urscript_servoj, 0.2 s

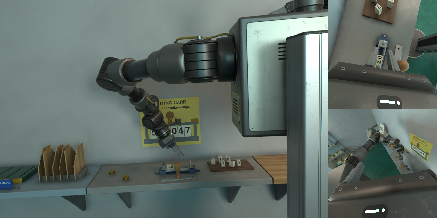R joints 143 37 -107 138 -1 -2 -38, 320 37 589, 7 95 -29, 98 -13 -18, 110. L joints 90 58 -124 92 -33 23 -135, 508 357 78, 8 -54 -84, -99 -13 -1, 27. Torso joints 838. Base. Camera -656 280 451, 98 12 -13, 11 -99 -7
servoj([2.4879, 0.6406, -1.8753, 2.4119, -0.0262, -0.0338, -0.6565]) # right
rq_move(0) # right
servoj([1.5673, 1.0153, -2.1641, 1.6042, -0.5748, 0.3974, -2.3506]) # left
rq_move(192) # left
set_torso([0.838])
set_base([0.000, 0.000, 0.0000])

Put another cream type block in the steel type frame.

servoj([2.4867, 0.6415, -1.8761, 2.4104, -0.0261, -0.0318, -0.6580]) # right
servoj([1.5631, 1.0124, -2.0933, 1.7589, -0.5724, 0.1999, -2.1058]) # left
set_base([0.000, 0.000, 0.0001])
